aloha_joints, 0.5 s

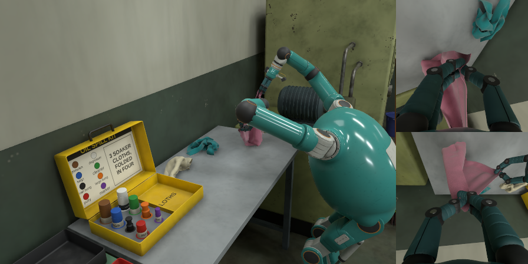R joints 138 74 -60 104 103 -100 -33, 493 -162 1188, 45 13 -89, -17 98 6, 0, tips 0 0 143, 12 -1 146, -12 5 147. L joints 141 64 -95 124 -110 55 113, 532 15 1020, 62 -35 -71, 79 28 55, 0, tips 0 2 144, 12 -2 148, -12 -4 148. Torso joints 385. Base. Camera -196 1475 1643, 54 -76 -37, -83 -56 -6
[2.465, 1.119, -1.666, 2.164, -1.928, 0.966, 1.966, 0.00, 0.000, 0.002, 0.144, 0.012, -0.002, 0.148, -0.012, -0.004, 0.148, 2.411, 1.296, -1.055, 1.816, 1.805, -1.750, -0.582, 0.00, 0.000, 0.000, 0.143, 0.012, -0.001, 0.146, -0.012, 0.005, 0.147, 0.385, 0.000, 0.000, 0.000]

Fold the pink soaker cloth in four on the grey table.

[2.499, 1.122, -1.665, 2.158, -1.854, 1.012, 1.909, 0.00, 0.000, -0.027, 0.124, 0.012, 0.025, 0.130, -0.012, 0.023, 0.130, 2.406, 1.302, -1.045, 1.833, 1.803, -1.754, -0.642, 0.00, 0.000, 0.027, 0.124, 0.012, -0.024, 0.131, -0.012, -0.020, 0.131, 0.385, 0.000, 0.000, 0.000]
